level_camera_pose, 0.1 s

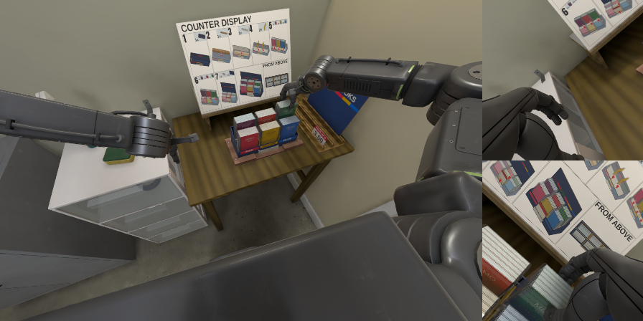R 182 440 552, 1 100 1, -34 0 94, 33, tips 13 17 104, 20 63 105, 6 63 105, -9 36 47, -18 35 43. L -201 415 296, 0 100 0, 43 0 -91, 48, tips 13 -9 105, 20 -69 106, 6 -69 106, -8 -34 55, -18 -33 50. Base. Head -15 57. Camera 593, 0 84 54, 100 0 0
R545610388501600501466500594033t500500500i500500500m500500500r500500500l500500500 L450604324500600500543500409048t500500500i500500500m500500500r500500500l500500500 B500500500 E500500

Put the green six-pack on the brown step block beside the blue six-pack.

R545614388501600501466500594019t501514497i499493499m500492498l501500500 L450604324500600500543500410048l501500500 E501500
